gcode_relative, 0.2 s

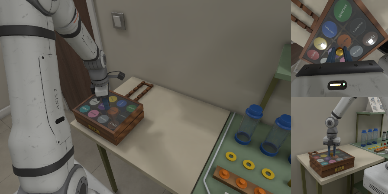R 415 260 98, 3 0 -100, -69 -72 -2, 25. Base. Camera 53 -271 627, 60 50 -63, 61 -79 -5

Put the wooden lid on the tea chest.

G91 G1 X1.4 Y-0.1 Z-1.3 A0.9 B0.3 C-0.1 S0.0
